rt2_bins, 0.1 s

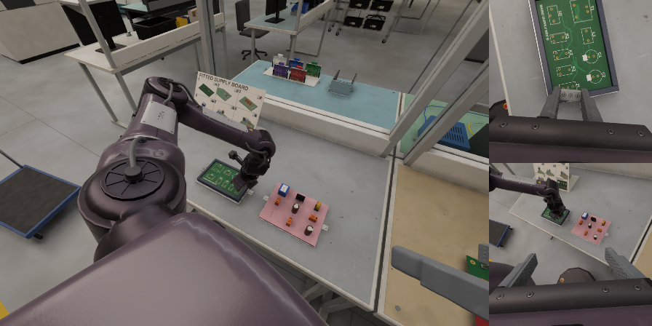R 303 -19 532, 21 64 -74, 83 -52 -22, 110. L 371 445 75, -4 37 -93, 99 10 0, 31. Base. Camera 102 63 742, 40 53 -75, 79 -61 0

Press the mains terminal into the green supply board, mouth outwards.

0 128 128 128 128 128 128 0 127 130 124 128 128 144 255 128 128 128
